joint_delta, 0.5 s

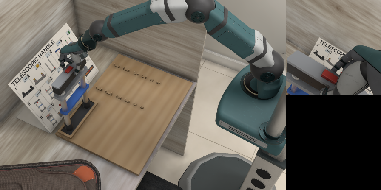R joints -25 44 76 21 24, 699 325 352, -3 25 -97, 99 11 0, 23, tips 15 20 124, 15 74 126, 6 43 74. Torso joints 744. Base. Camera -82 989 1456, 34 -51 -79, -83 -56 1

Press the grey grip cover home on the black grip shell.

R499490517493501499t500500500i500500500m500500500 B500500500
